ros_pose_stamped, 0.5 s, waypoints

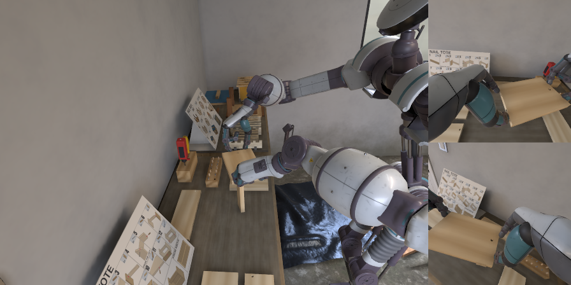R 607 18 1128, -7 28 -96, 98 19 -1, 24, tips 15 27 153, 22 90 154, 9 54 91. L 557 220 1121, 13 -55 -83, -97 -25 2, 38, tips 22 -18 153, 22 -98 155, 8 -54 93. Base. Camera 535 980 1704, 15 -86 -49, -99 -12 -9
right_pose: {position: {x: 0.6066, y: 0.0184, z: 1.1278}, orientation: {x: -0.631, y: -0.763, z: -0.087, w: 0.116}}
right_gripper: {position: 0.0241}
right_thumb: {thumb_x: 0.0155, thumb_y: 0.0275, thumb_z: 0.1526}
right_index: {index_x: 0.0219, index_y: 0.0899, index_z: 0.1543}
right_middle: {middle_x: 0.0087, middle_y: 0.0540, middle_z: 0.0909}
left_pose: {position: {x: 0.5570, y: 0.2196, z: 1.1208}, orientation: {x: 0.758, y: -0.581, z: 0.229, w: 0.186}}
left_gripper: {position: 0.0384}
left_thumb: {thumb_x: 0.0221, thumb_y: -0.0176, thumb_z: 0.1529}
left_index: {index_x: 0.0215, index_y: -0.0984, index_z: 0.1547}
left_middle: {middle_x: 0.0084, middle_y: -0.0544, middle_z: 0.0930}
base: {forward: 0.0000, left: 0.0000, turn_left: 0.000}

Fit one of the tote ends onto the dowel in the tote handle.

right_pose: {position: {x: 0.6034, y: 0.0233, z: 1.1252}, orientation: {x: -0.620, y: -0.770, z: -0.085, w: 0.126}}
right_gripper: {position: 0.0249}
right_thumb: {thumb_x: 0.0216, thumb_y: 0.0266, thumb_z: 0.1533}
right_index: {index_x: 0.0224, index_y: 0.0894, index_z: 0.1547}
right_middle: {middle_x: 0.0087, middle_y: 0.0540, middle_z: 0.0910}
left_pose: {position: {x: 0.5548, y: 0.2127, z: 1.1189}, orientation: {x: 0.744, y: -0.595, z: 0.228, w: 0.201}}
left_gripper: {position: 0.0212}
left_thumb: {thumb_x: 0.0251, thumb_y: -0.0197, thumb_z: 0.1539}
left_index: {index_x: 0.0276, index_y: -0.0876, index_z: 0.1540}
left_middle: {middle_x: 0.0084, middle_y: -0.0545, middle_z: 0.0927}
base: {forward: -0.0002, left: -0.0002, turn_left: 0.000}
